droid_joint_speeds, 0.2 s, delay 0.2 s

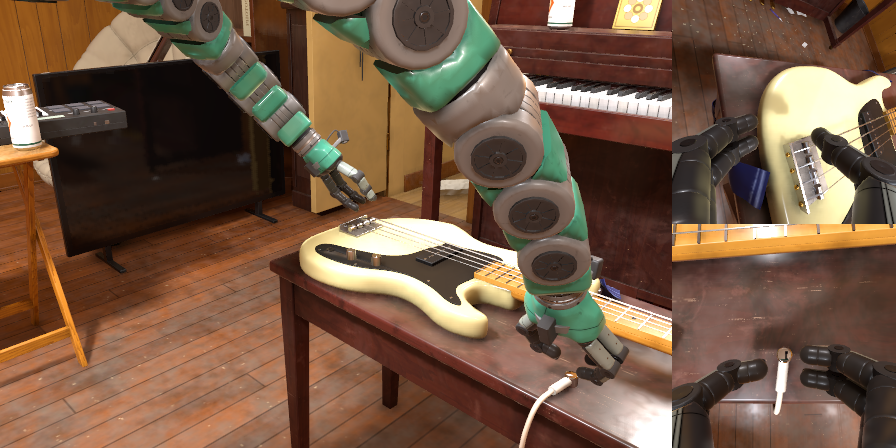R joints -17 30 13 12 34 8 31, 860 -180 538, 43 16 -89, 35 -94 0, 27, tips 0 -23 129, 12 21 130, -12 21 130. L joints 0 32 19 9 61 18 22, 852 403 583, 59 -39 -71, 0 -87 49, 51, tips 0 35 146, 12 -33 147, -12 -33 147. Camera 308 -663 1001, 38 85 -37, 91 -42 -1

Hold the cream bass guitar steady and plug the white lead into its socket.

[0.00, 0.01, 0.00, -0.02, -0.01, 0.01, 0.03, 0.79, 0.000, 0.000, 0.000, 0.000, 0.000, 0.000, 0.000, 0.000, 0.000, 0.00, 0.00, 0.00, 0.00, 0.00, 0.00, 0.00, 0.59, 0.000, 0.000, 0.000, 0.000, 0.000, 0.000, 0.000, 0.000, 0.000]
